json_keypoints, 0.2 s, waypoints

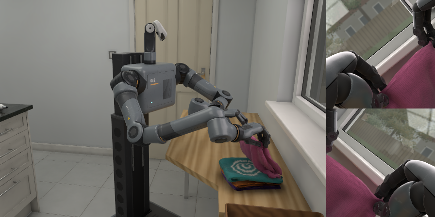R 704 -92 207, 28 57 -78, 33 70 63, 0, tips 17 45 120, 25 60 125, 6 59 125, -13 51 121. L 585 8 206, 56 26 -79, -73 -30 -62, 1, tips 18 -43 121, 25 -61 125, 6 -60 126, -13 -51 121. Base. Camera 1065 -1096 614, -62 74 -26, 76 64 0
{"right": {"points": [671.1, -159.7, 300.5, 700.8, -98.7, 201.0, 707.4, -84.7, 213.6], "thumb": [17.4, 44.6, 120.3], "index": [24.6, 59.8, 125.3], "middle": [5.6, 59.2, 125.4], "ring": [-13.0, 51.4, 120.8]}, "left": {"points": [517.6, -23.1, 300.5, 577.4, 4.5, 199.6, 592.6, 10.7, 212.5], "thumb": [17.9, -42.9, 121.1], "index": [24.7, -60.7, 125.5], "middle": [5.6, -60.1, 125.7], "ring": [-12.9, -51.3, 121.2]}, "base": [0.0, 0.0, 0.000]}

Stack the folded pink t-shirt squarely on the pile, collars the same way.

{"right": {"points": [666.0, -164.8, 293.9, 695.2, -105.7, 193.1, 701.9, -91.5, 205.4], "thumb": [22.6, 71.8, 104.1], "index": [22.6, 34.3, 113.5], "middle": [5.6, 45.4, 118.8], "ring": [-13.1, 51.8, 120.8]}, "left": {"points": [513.5, -28.5, 295.0, 571.8, -2.0, 192.9, 586.8, 4.3, 205.2], "thumb": [22.5, -73.7, 103.5], "index": [22.7, -35.8, 113.7], "middle": [5.6, -46.1, 118.5], "ring": [-13.0, -51.2, 121.2]}}
